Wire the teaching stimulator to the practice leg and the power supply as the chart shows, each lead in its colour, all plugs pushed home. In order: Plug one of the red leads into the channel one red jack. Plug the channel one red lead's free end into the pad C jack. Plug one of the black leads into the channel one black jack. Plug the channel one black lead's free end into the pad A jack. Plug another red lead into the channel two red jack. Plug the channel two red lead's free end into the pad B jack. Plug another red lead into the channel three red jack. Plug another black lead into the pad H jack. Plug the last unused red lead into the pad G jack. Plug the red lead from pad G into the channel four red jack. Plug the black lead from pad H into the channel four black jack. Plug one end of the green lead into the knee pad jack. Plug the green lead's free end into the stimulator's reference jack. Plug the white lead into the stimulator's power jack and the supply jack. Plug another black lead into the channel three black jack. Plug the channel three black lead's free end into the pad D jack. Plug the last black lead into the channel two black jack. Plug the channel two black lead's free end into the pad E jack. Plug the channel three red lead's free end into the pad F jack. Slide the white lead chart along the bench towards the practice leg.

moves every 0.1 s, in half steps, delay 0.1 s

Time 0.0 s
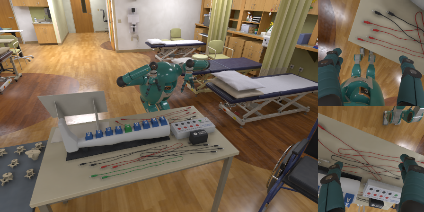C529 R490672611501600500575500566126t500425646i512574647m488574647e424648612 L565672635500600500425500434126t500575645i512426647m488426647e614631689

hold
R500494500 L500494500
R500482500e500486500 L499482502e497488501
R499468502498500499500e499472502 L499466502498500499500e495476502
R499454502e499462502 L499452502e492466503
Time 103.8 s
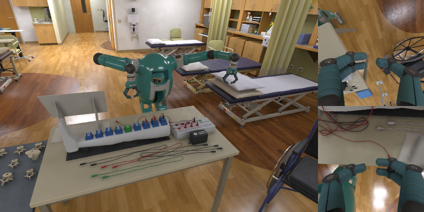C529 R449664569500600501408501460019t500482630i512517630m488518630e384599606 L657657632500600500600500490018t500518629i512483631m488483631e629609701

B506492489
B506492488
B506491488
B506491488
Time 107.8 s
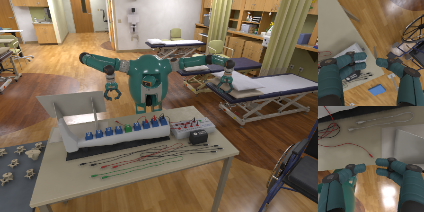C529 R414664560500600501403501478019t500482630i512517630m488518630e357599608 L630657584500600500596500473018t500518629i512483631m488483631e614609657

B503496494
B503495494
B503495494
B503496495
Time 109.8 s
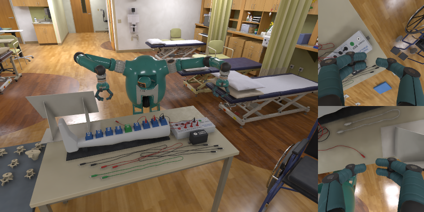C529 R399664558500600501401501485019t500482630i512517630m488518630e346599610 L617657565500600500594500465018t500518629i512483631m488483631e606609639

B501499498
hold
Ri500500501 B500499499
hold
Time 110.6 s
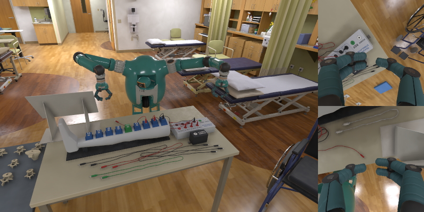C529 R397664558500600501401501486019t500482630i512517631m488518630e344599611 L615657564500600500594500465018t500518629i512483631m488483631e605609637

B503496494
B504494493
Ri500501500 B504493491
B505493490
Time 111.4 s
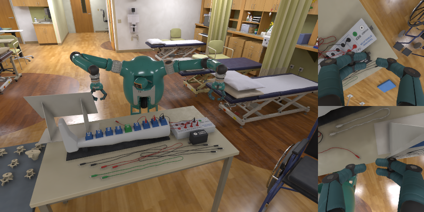C529 R387664557501600501400501491019t500482630i512517630m488518630e337599612 L605658551500600500592500460018t500518629i512483631m488483631e599609626

B505492489
B505493490
Ri500499500 B505493491
Ri500499500 B504494492
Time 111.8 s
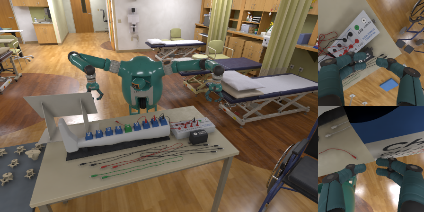C529 R380664557501600501400501494019t500482630i512518631m488518630e333599614 L598657545500600500590500457018t500518629i512483631m488483631e595609619

B504495493
B503496495
B502497497
hold
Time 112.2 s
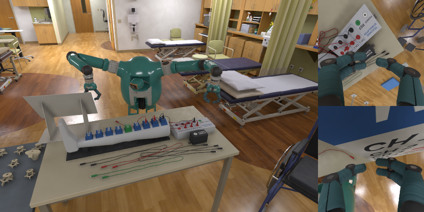C529 R376664557501600501400501496019t500482630i512517631m488518630e329599615 L594657540500600500589500455018t500518629i512483631m488483631e591609614

B501499498
B503496494
B506492488
B509487483
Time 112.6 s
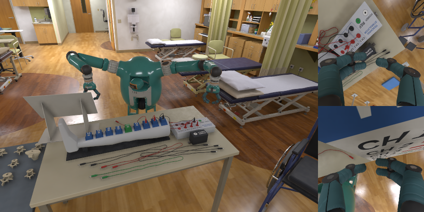C529 R375664558501600501400501497019t500482630i512517631m488518630e328599615 L592657538500600500589500454018t500518629i512483631m488483631e590609613

B511483478
B514479473
B516476468
B518473464
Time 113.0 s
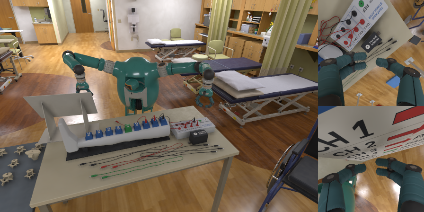C529 R360664559501600501400501505019t500482630i512517631m488518630e319599619 L575657523500600500585500448018t500518629i512483631m488483631e581609599

B520470460
B522467456
B523465454
B524463452
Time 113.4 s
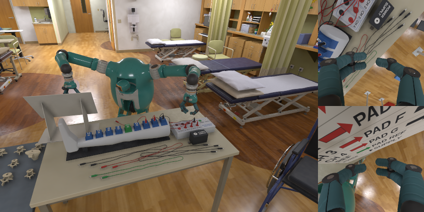C529 R335664563501600501402501517019t500482630i512517631m488518630e303599628 L544657500500600500578500437018t500518629i512483631m488483631e560609576

B524462450
B525462449
B525461449
B525461449
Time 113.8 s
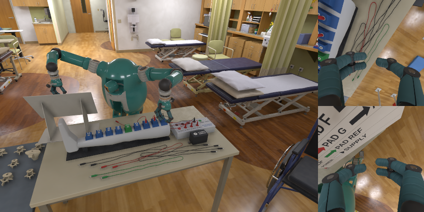C529 R306664572501600500405501532019t500482630i512517631m488518630e285599641 L502657478500600500567500426018t500518629i512483631m488483631e531609551

B524462450
B524464452
B523466454
B521467457
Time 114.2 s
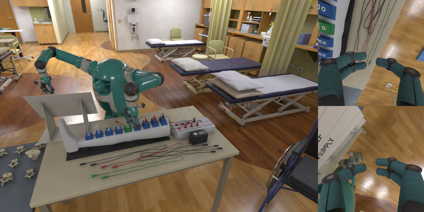C529 R279664585501600500411501546019t500482630i512517631m488518630e268599657 L459657463501600500555500417018t500518629i512483631m488483631e498609530

B520470460
B518473464
B516476468
B514479472
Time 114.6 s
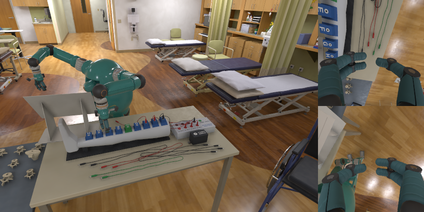C529 R259665599501600500417501556019t500482630i512517631m488518630e257599672 L423657456501600500545500411018t500518629i512483631m488483631e469609518

B512483477
B509487483
B506491488
B503496494
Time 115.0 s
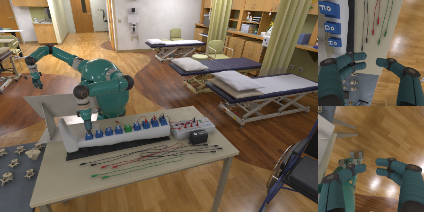C529 R248665607501600500421501562019t500482630i512517631m488518630e250599682 L403657454501600500539500408018t500518629i512483631m488483631e449609511

hold
hold
hold
hold
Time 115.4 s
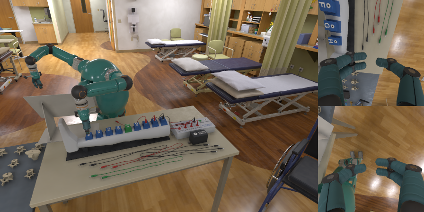C529 R249664608501600500422501562019t500482630i512517631m488518630e250599682 L403657453500600500539500408018t500518629i512483631m488483631e449609511

hold
L481518503
L463540506
L451568507
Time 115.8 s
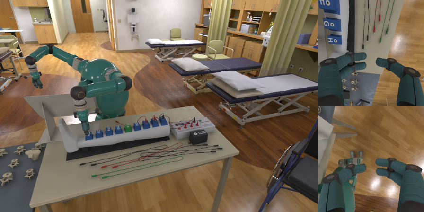C529 R249664608501600500422501562019t500482630i512517631m488518630e250599682 L400660454500600500539500408018t500518629i512483631m488483631e448610511

L446590509
L444608508500502500500
L447618507
L450622509
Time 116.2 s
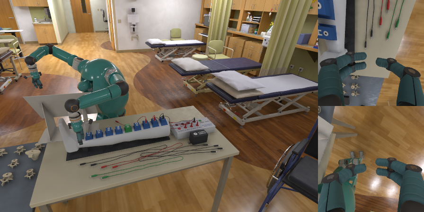C529 R248664608501600500422501562019t500482630i512517631m488518630e250599682 L388681456501600500538500407018t500518629i512483631m488483631e443616507

L455622509
L463618506499502502500
L472610505
L487590505
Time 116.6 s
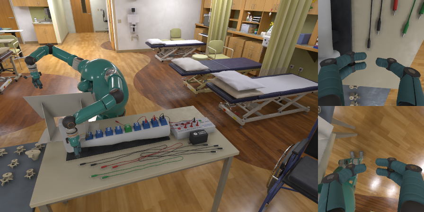C529 R248664608501600500422501562019t500482630i512517631m488518630e250599682 L379707457500600501537501407018t500518629i512483631m488483631e435628504

L498566505e487524499
L501534503
hold
L502502501
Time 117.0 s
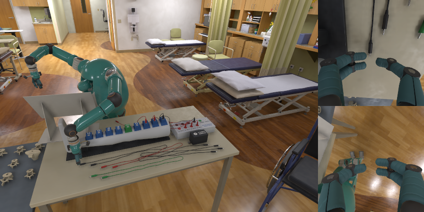C529 R249664608501600500422501562019t500482630i512517631m488518630e250599682 L378719458500600500537500407018t500518629i512483631m488483631e432635503

hold
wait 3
L501498498
hold
hold
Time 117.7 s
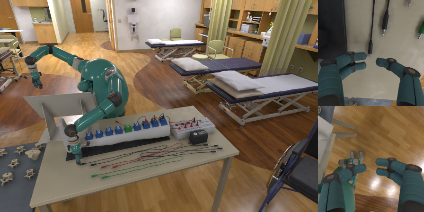C529 R248664608501600500422501562019t500482630i512517631m488518630e250599682 L378719458500600500537500407018t500518629i512483631m488483631e432635503

hold
L508520506498502499500
L519540512
L522544514500504500500
L519536511
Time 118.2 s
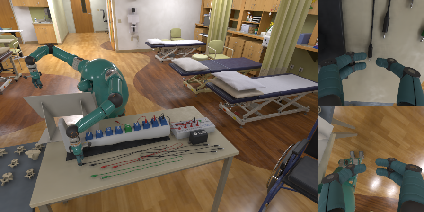C529 R248664608501600500422501562019t500482630i512517631m488518630e250599682 L380723460500600500536500407018t500518629i512483631m488483631e433636504

L512528507
L505520502
L502510501
hold
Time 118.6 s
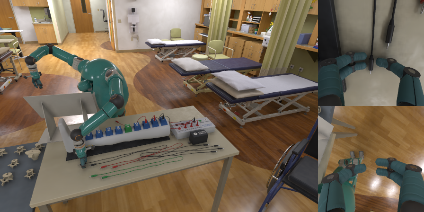C529 R249664608501600500422501562019t500482630i512517631m488518630e250599682 L382730461500600500535500406018t500518629i512483631m488483631e435639504

L500504500501500498500
hold
hold
Lt500496500i500504500m500504500
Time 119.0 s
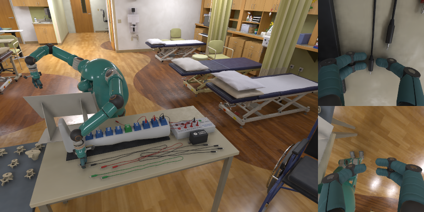C529 R248664608501600500422501562019t500482630i512517631m488518630e250599682 L382730461500600500535500406018t500518629i512483630m488483630e435639504

Lt500495500
L502502501i500505500m500504500
Lt500497501i500504501m500504501
Lt500497501i500504501m500504501
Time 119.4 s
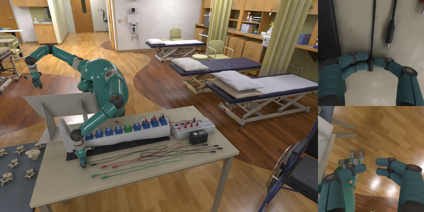C529 R248665608501600500422501562019t500482630i512517631m488518630e250599682 L383730461500600500535500406009t500514629i512488630m488487630e435639504

L500500500t500497500i500504500m500504500
L500502500t500502500i500505500m500499500
Lt500495496i500505497m500505497
Lt500487492i500510494m500511494
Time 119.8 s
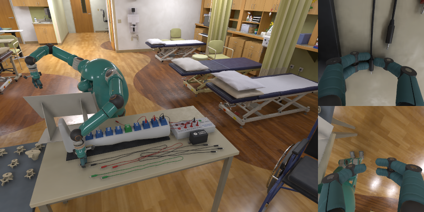C529 R248664608501600500422501562019t500482630i512517631m488518630e250599682 L383730461501600500535500406006t500513629i512492631m488489630e435639504

L500500500t500481487i500514491m500516491
Lt500483488
L500500500
hold
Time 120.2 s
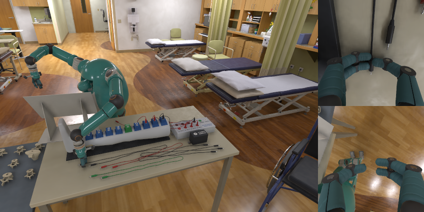C529 R249664608501600500422501562019t500482630i512517631m488518630e250599682 L383730461501600500535500406002t500511628i512492630m488491630e435639504

Lt500483489
hold
L500496500
L500474500
L500448500501498503500
L503428499508482512500
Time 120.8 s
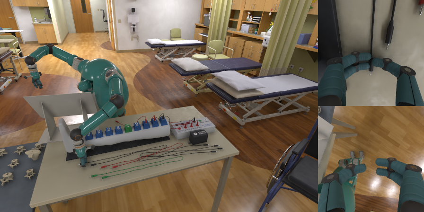C529 R248664608501600500422501562019t500482630i512517631m488518630e250599682 L383727461501600500535500406002t500510629i512492630m488490630e435637504

L506420501517466521500
L506420501525456524500
L508426501531452524500
L511432500533450523500
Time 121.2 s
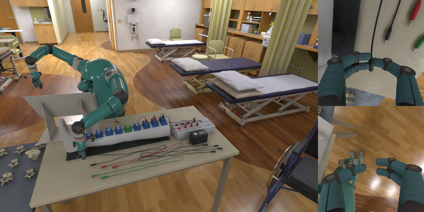C529 R249664608501600500422501562019t500482630i512517631m488518630e250599682 L383708462484598512557519420002t500510629i512492630m488490630e444629506

L511436500536450522500
L512440503539452521500
L515444505541454520500
L516448507545458517500
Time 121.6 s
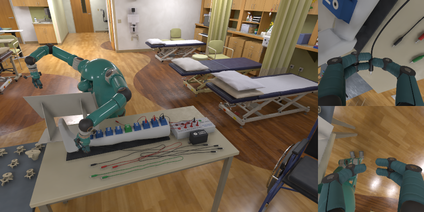C529 R248664608501600500422501562019t500482630i512517631m488518630e250599682 L385696462464590526574544450002t500510629i512492630m488490630e447628508

L518450508548460515500
L520452509552460512500
L524454510552462512500
L527456514552468510500
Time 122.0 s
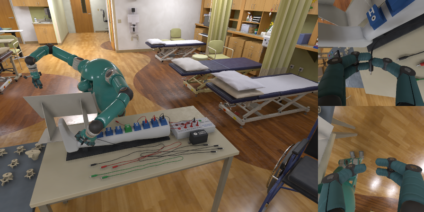C529 R248664608501600500422501562019t500482630i512517631m488518630e250599682 L389684464444572541578563495002t500510629i512492630m488490630e449628509

L529458519556470507500
L531462524559472506500
L531466529560476507500
L526470540561480505500
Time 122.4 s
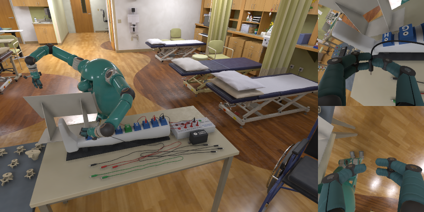C529 R248664608501600500422501562019t500482630i512517631m488518630e250599682 L395674469429549551570560540002t500510629i512492630m488490630e452630510

L516478548562484503500
L495490557562486503500
L472504560562490503500
L458520556560494502500
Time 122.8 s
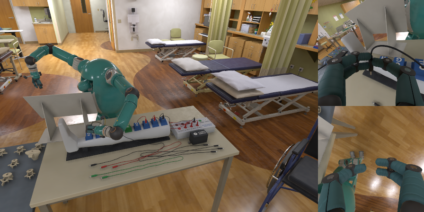C529 R249664608501600500422501562019t500482630i512517631m488518630e250599682 L397669479421521557561535572002t500510629i512492630m488490630e459630514

L452532551554498502500
L459542539534500502500
L471544522515500500500e487526494
L486528511e490514493
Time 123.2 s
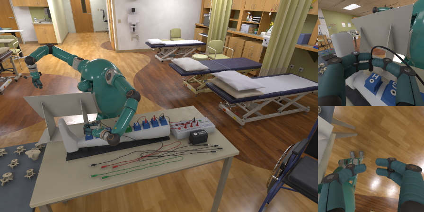C529 R248664608501600500422501562019t500482630i512517631m488518630e250599682 L388674490419498559558506581002t500510629i512492630m488490630e460636515

Le498502499
L500502500
hold
L497504501
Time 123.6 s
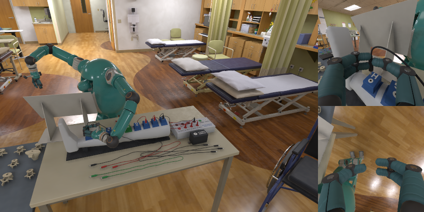C529 R249664608501600500422501562019t500482630i512517631m488518630e250599682 L386678491419497559558504581002t500510629i512492630m488490630e458638514

L491516505499500502500
L487528510
L490522507
hold
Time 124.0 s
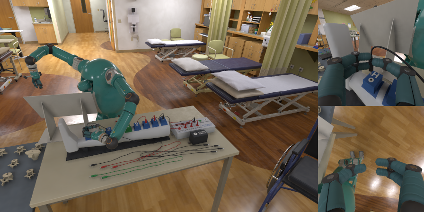C529 R248664608501600500422501562019t500482630i512517631m488518630e250599682 L385681492419497559558505581002t500510629i512492630m488490630e458640514

hold
hold
L503506499
L505510498498500499500
L503512499
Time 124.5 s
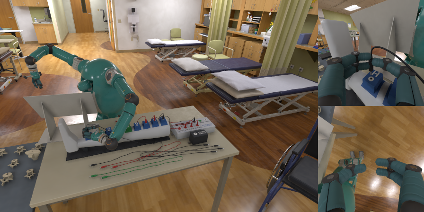C529 R248664608501600500422501562019t500482630i512517631m488518630e250599682 L384683492419497559558505581002t500510629i512492630m488490630e457641514

L500510500
L499508502
L499506502
L497508501
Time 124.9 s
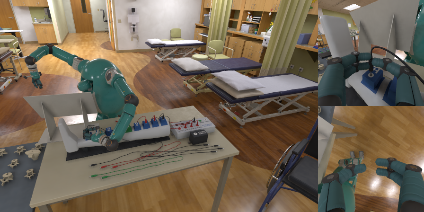C529 R248664608501600500422501562019t500482630i512517631m488518630e250599682 L385685492419497559558506581002t500510629i512492630m488490630e457642514

L497508501
L499508502
L500510500
hold
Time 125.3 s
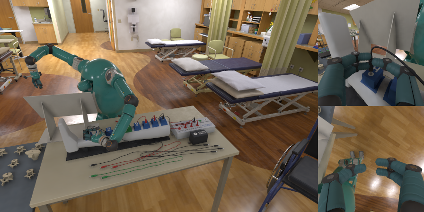C529 R248664608501600500422501562019t500482630i512517631m488518630e250599682 L384686493419497559558506581002t500510629i512492630m488490630e456643514

hold
hold
L500502500
L500508500
L503516499
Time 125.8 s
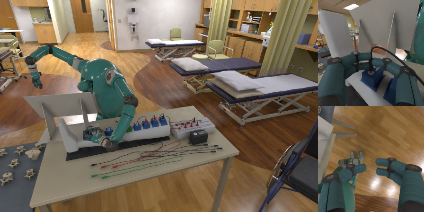C529 R248664608501600500422501562019t500482630i512517631m488518630e250599682 L384687493419497559558506581002t500510629i512492630m488490630e456644514

L503520499
L503522499
L501520498
L502522501
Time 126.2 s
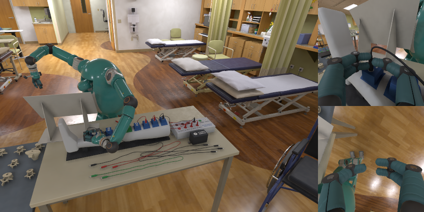C529 R248665608501600500422501562019t500482630i512517631m488518630e250599682 L384689493419497559558506581002t500510629i512492630m488491630e455646514

hold
hold
hold
hold
L501506498501500498500t500483488i500515491m500515491
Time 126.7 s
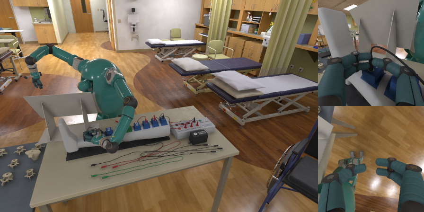C529 R248665608501600500422501562019t500482630i512517631m488518630e250599682 L384689492419497559558507581002t500510629i512492630m488491630e455646513

L502510501t500488491i500509494m500510494
L502510501t500499498i500499498m500500498
L505504498t500507501i500492500m500493500
L519498486t500509501i500491501m500493500
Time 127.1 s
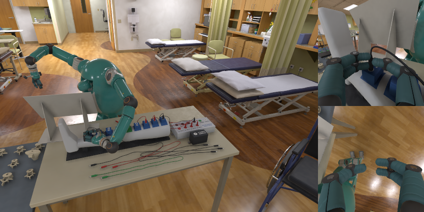C529 R248665608501600500422501562019t500482630i512517631m488518630e250599682 L385689492419497559558506581004t500511629i512490630m488489630e455646513

L536488472497500501500t500509501i500492501m500493500
L544486460478500499500t500505500i500496500m500497500
L541490457459502499500t500501500i500499500
L533500455446504498500t500499500
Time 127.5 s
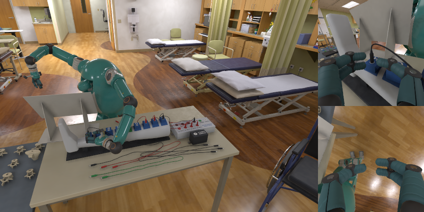C529 R249664608501600500422501562019t500482630i512517631m488518630e250599682 L392687486419504558558515580020t500520629i512482630m488482630e455645513

L524510460440508498500
L517514466438512497500t500499500
L514516469438516497500
L513518471441518496500
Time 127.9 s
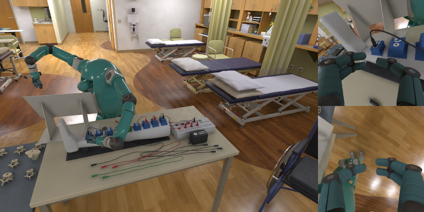C529 R248664608501600500422501562019t500482630i512517631m488518630e250599682 L398690477423531556564547561019t500519629i512482630m488482630e454641512

L512520473441520494500
L511520474441524494500
L510520476444528493500
L509518475445532491500
